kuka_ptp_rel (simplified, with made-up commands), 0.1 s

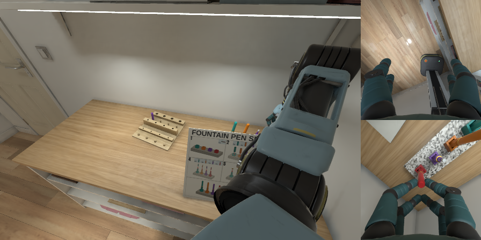R joints -11 119 -79 64 2 55 103, 117 -753 143, 0 1 -100, 99 -17 0, 9, tips 18 -12 131, 19 13 131, -19 7 130, -19 -5 130. L joints 116 42 -101 86 -71 98 -47, 509 213 341, 0 0 -100, 0 -100 0, 112, tips 19 66 131, 19 -66 131, -19 -66 131, -19 66 131. Torso joints 726. Base. Head -46 41. Camera 111 -62 634, 52 -54 -66, -72 -70 0

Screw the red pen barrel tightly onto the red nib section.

R: PTP_REL {A1 -2.08, A2 0.82, A3 -0.58, A4 1.39, A5 3.57, A6 -0.45, A7 10.70}
R: GRIP(0.0)
